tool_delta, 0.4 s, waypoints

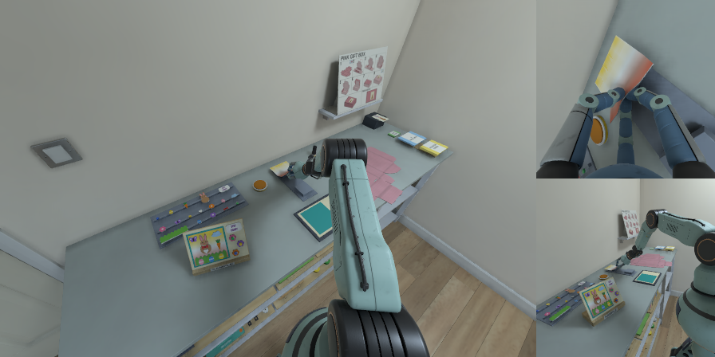R 122 719 821, -42 65 63, 36 76 -54, 2, tips 0 -10 147, 7 4 147, -7 5 148. Base. Camera 769, 0 68 73, 100 0 0

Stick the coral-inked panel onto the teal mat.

R500494497500500500498t500504498i499497498m502497498 B500500500
